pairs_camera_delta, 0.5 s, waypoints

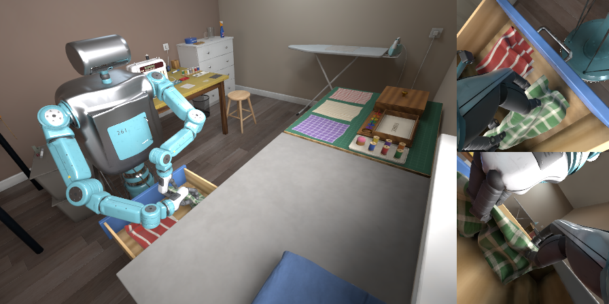R -156 214 973, 51 39 77, 38 -90 20, 0, tips 16 43 122, 20 58 125, 4 57 124. L -253 177 1039, 42 35 84, 44 -88 15, 0, tips 16 -42 123, 20 -57 126, 3 -56 124. Base. Camera 1461, -7 -81 -58

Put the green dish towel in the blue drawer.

R: position x=-20 y=+32 z=-10 rotation rx=-2.1 ry=-0.2 rz=+0.4 thumb thumb_x=+4 thumb_y=+32 thumb_z=-18 index index_x=+0 index_y=-25 index_z=-13 middle middle_x=+0 middle_y=-12 middle_z=-6 | L: position x=-19 y=+32 z=-10 rotation rx=-1.5 ry=-0.4 rz=+1.2 thumb thumb_x=+4 thumb_y=-35 thumb_z=-21 index index_x=-1 index_y=+28 index_z=-14 middle middle_x=+2 middle_y=+12 middle_z=-6 | base forward=+0 left=+0 turn_left=+0.0
